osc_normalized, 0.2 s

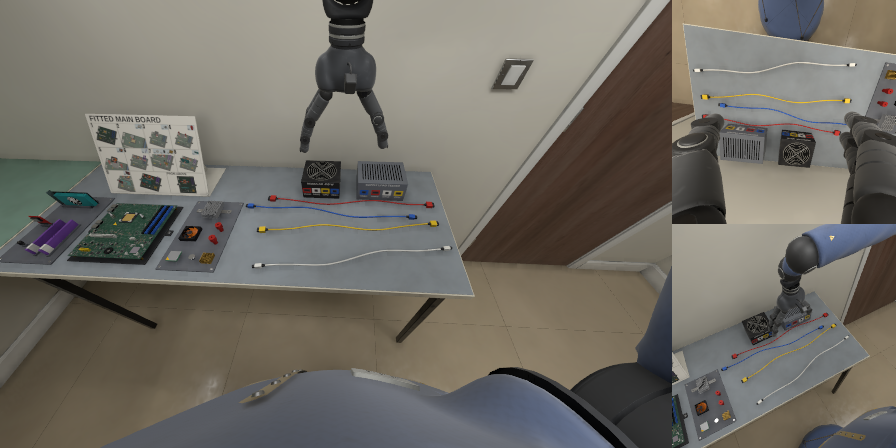R 608 -24 1172, 0 0 -100, 0 100 0, 152, tips 0 -92 177, 15 90 178, -15 90 178. Base. Camera 132 -2 1449, 64 -1 -77, -1 -100 0

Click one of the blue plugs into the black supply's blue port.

[0.004, 0.002, -0.002, 0.000, 0.000, 0.000, -1.00, 0.000, 0.000, 0.000, 0.000, 0.000, 0.000, 0.000, 0.000, 0.000, 0.051, 0.198, -0.062]
